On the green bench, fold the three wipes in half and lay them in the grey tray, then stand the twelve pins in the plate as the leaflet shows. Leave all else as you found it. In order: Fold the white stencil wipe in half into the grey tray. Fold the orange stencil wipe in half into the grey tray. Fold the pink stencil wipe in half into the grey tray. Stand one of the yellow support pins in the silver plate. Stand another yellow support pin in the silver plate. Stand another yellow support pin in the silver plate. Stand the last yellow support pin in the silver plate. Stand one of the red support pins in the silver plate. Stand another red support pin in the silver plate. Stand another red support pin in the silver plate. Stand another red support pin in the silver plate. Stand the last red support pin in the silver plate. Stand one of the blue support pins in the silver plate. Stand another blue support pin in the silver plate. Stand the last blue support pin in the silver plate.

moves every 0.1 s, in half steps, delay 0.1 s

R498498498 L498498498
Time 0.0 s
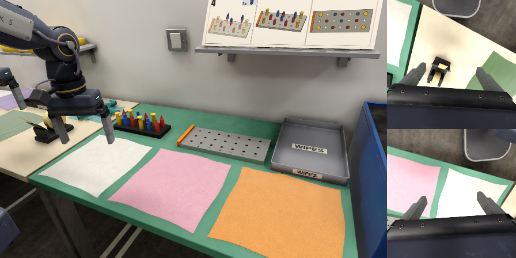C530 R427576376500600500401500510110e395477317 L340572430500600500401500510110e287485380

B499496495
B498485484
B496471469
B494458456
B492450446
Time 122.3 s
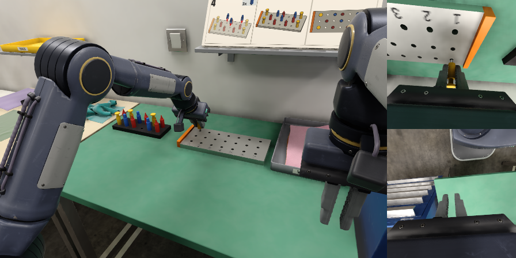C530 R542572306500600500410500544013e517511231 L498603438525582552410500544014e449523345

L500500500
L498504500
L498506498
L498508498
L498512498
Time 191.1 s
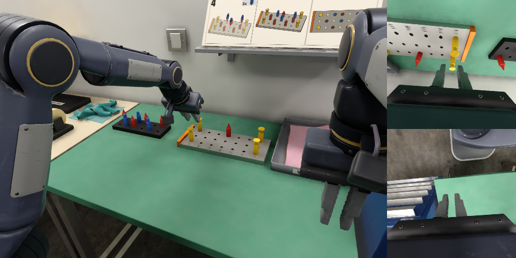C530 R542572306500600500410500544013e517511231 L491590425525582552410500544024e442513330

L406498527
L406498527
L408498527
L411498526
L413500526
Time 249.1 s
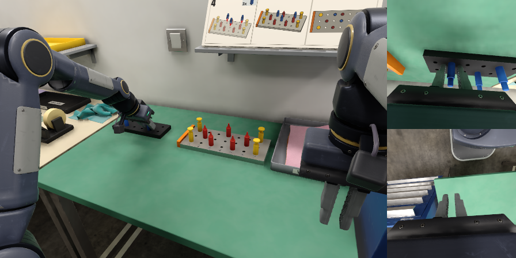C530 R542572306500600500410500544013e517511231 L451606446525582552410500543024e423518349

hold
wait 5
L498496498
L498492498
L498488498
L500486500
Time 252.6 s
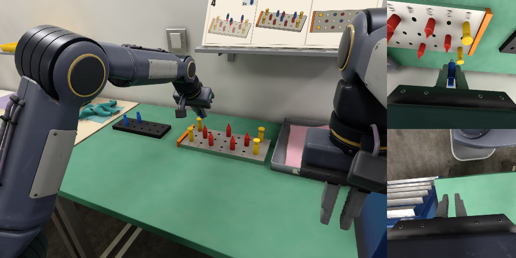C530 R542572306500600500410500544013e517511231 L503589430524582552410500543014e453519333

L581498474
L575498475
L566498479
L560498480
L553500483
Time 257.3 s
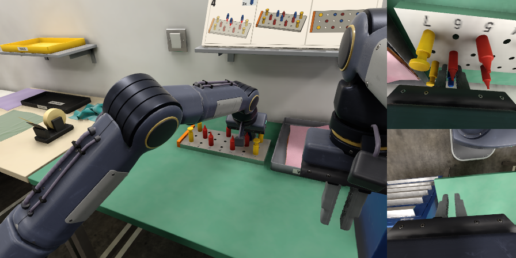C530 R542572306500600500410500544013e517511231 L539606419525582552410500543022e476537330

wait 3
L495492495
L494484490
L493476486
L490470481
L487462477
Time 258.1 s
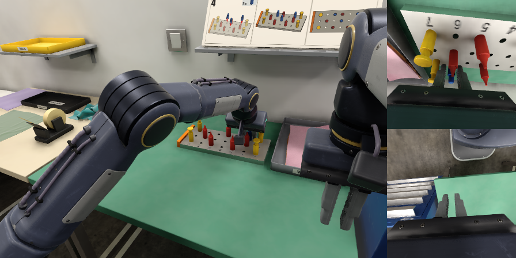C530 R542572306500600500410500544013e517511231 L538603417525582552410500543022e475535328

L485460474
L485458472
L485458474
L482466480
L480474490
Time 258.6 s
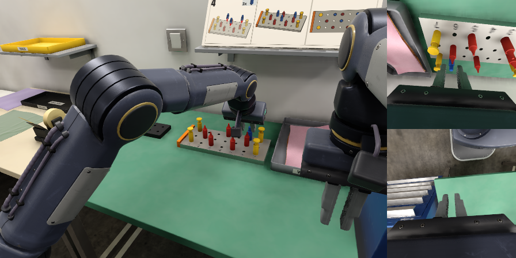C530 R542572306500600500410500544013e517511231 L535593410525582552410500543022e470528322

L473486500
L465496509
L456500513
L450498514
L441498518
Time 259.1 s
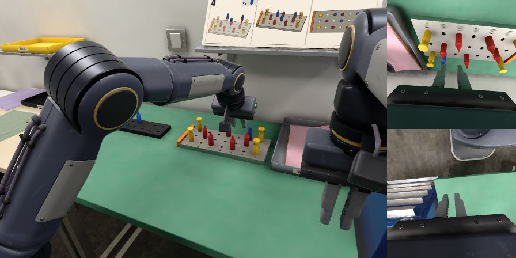C530 R542572306500600500410500544013e517511231 L527590411525582552410500543022e465523321

L432498522
L429498524e465480509
L423498524500500500503
L419498526
L412498528
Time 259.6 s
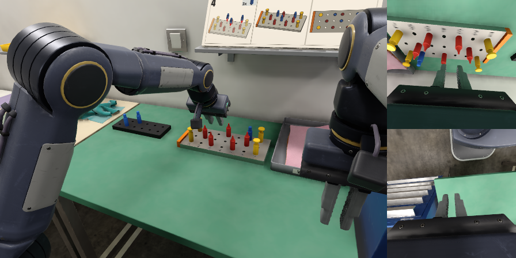C530 R542572306500600500410500544013e517511231 L509589417525582552410500543022e455517324

L410498530
L410498530
L410498530
L408500529
L406500529
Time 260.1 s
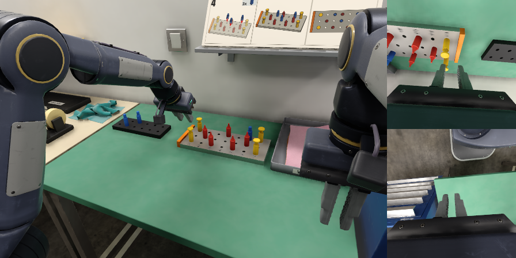C530 R542572306500600500410500544013e517511231 L484589426525582552410500543025e439512330

L405498531
L408498529
L408498529
L412498528e460502516
L416498529e466504515
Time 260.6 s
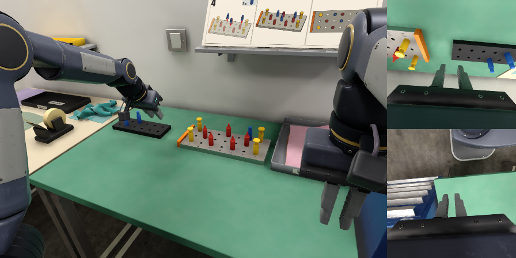C530 R542572306500600500410500544013e517511231 L459590435525582551410500543025e423511335

L419498526e466506515
L423498524
L426498523
L436498521
L443498518
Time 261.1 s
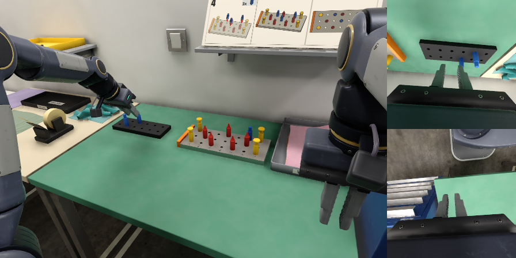C530 R542572306500600500410500544013e517511231 L437590442525582551410500543025e414513340

L448498515
L454498513
L465500511
L477506511
L487514514
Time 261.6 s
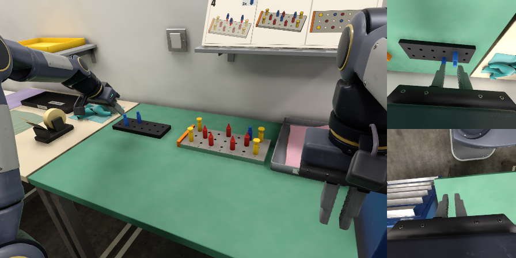C530 R542572306500600500410500544013e517511231 L424590447525582551410500543025e410515343

L499522516
L506528518
L510532519
L510530519
L508530518
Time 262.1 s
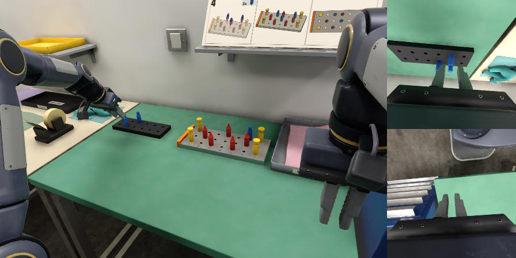C530 R542572306500600500410500544013e517511232 L424596452525582551410500543025e411518350

L509526516
L507522514
L504516509
L503512505
L503506503
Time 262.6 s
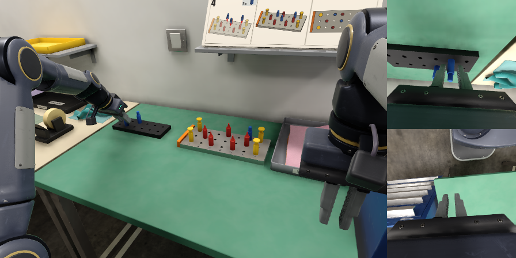C530 R542572306500600500410500544013e517511231 L426604457525582551410500543025e413522355

L502502500
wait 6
L500498498
hold
hold
L500498498500500500474
hold
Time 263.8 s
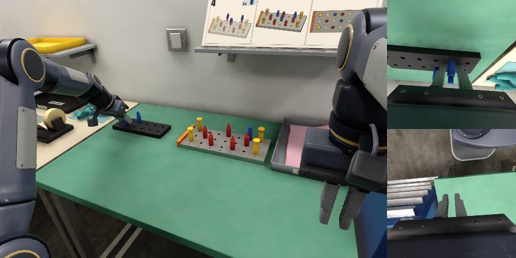C530 R542572306500600500410500544013e517511231 L427605457525582552410500543025e413523356

hold
hold
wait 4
L498496498
L498494498
L500492498
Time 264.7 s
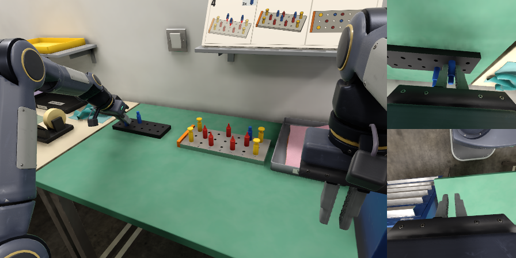C530 R542572306500600500410500544013e517511231 L427605457525582551410500543014e413523356

L500490498
L500486498
L500482498
L498476500
L498470500
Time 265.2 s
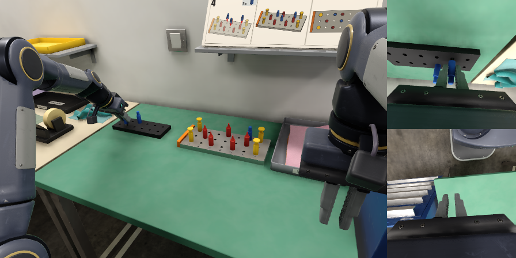C530 R542572306500600500410500544013e517511231 L427602457525582551410500543014e413522355

L500466498
L503462497e508492490
L505458497e509490488
L507458497e506492489
L507464495
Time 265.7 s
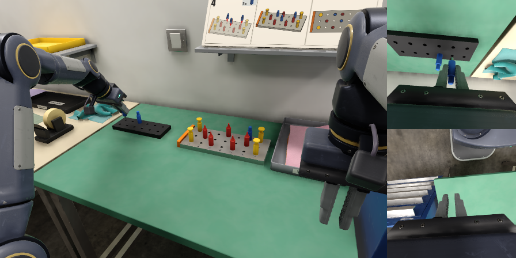C530 R542572306500600500410500544013e517511231 L427593457525582551410500543014e414520352

L507476495
L513488495
L522496492
L531498488
L540498484
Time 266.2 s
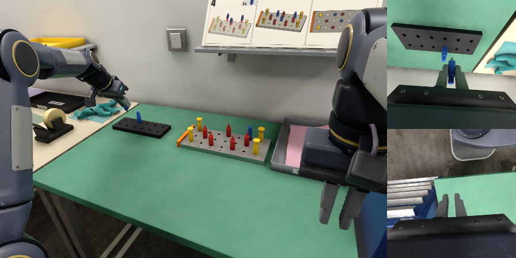C530 R542572306500600500410500544013e517511231 L431587456525582552410500543014e416518350

L551498482
L561498480
L568500478
L573498477
L579498474
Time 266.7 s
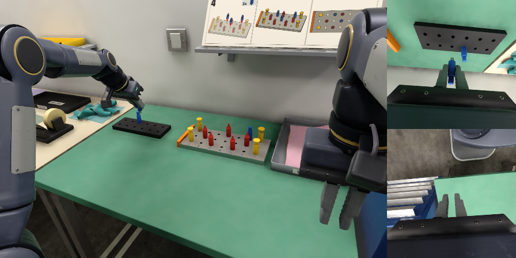C530 R542572306500600500410500544013e517511231 L446587451525582552410500543014e422516347

L581498474
L586500471e551500482
L588498472
L590498472
L588498472
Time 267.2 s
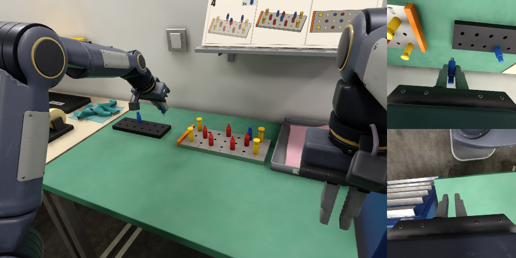C530 R542572306500600500410500544013e517511231 L469587444525582552410500543014e434516342

L585498473
L585498473
L579498474
L573498475
L566500477
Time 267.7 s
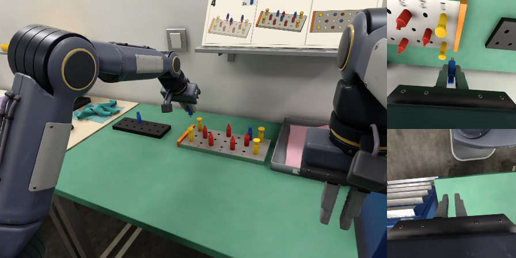C530 R542572306500600500410500544013e517511231 L493587437525582552410500543014e447519338

L561498480
L553498483e537516490
L542498486
L533498489
L522500491
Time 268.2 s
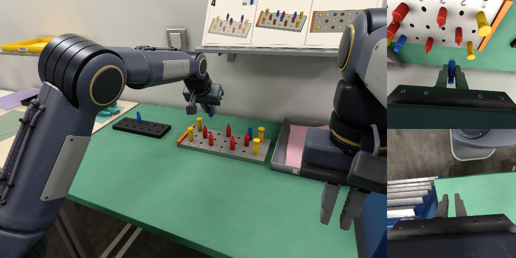C530 R542572306500600500410500544013e517511231 L509587432525582552410500543014e457523335

L514506493
L509516496
L507526497
L505534497
L502534498
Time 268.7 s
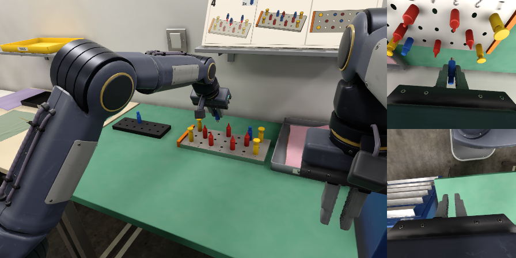C530 R542572306500600500410500544013e517511231 L514591430525582552410500543014e461525334

L500530498
L498526498
L496522499
L496516499
L498512500
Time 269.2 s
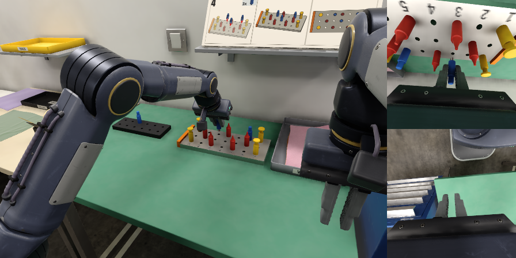C530 R542572306500600500410500544013e517511231 L514599430525582552410500543014e463527336

hold
L498500498
hold
hold
hold
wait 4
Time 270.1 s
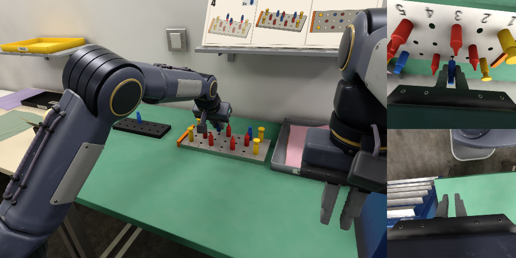C530 R542572306500600500410500544013e517511231 L514601430525582552410500543014e463527336

L496500501
L496502501
L498504500
L498506498
L498506500
L498506500
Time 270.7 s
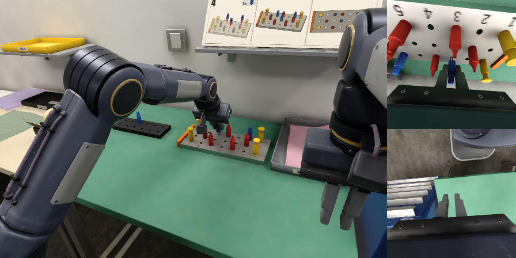C530 R542572306500600500410500544013e517511231 L514602430525582552410500543014e463527336

L498504500
L498502500
hold
hold
hold
L498502500
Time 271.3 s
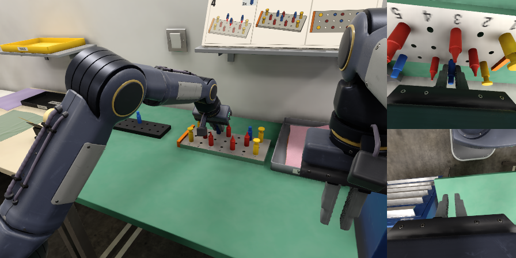C530 R542572306500600500410500544013e517511231 L514604430525582551410500543014e463528337

L498504500
L498506500
L498506500
hold
hold
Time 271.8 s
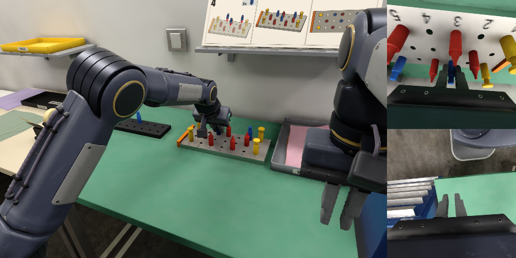C530 R542572306500600500410500544013e517511231 L514605430525582552410500543014e464528337

L498500500
L498498500500500500510
hold
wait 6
L495492495
L494486490
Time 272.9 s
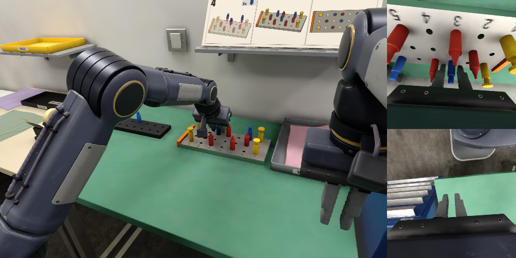C530 R542572306500600500410500544013e517511231 L514605430525582552410500543024e463528337

L493480486
L492474482
L488466479
L487460477
L487460477
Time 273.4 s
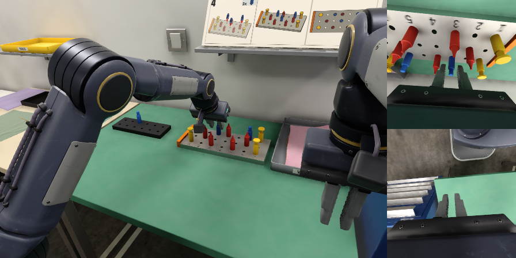C530 R542572306500600500410500544013e517511231 L512598426525582552410500543024e461524333

L487462475
L483470482
L479476491
L473488500
L465496509
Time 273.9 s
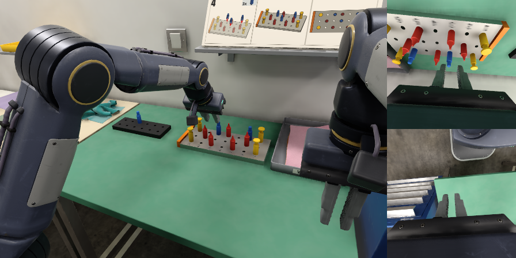C530 R542572306500600500410500544013e517511231 L508590422525582552410500543024e455519327

L453498517e480492508
L447498519
L435498525
L427498527
L422500528
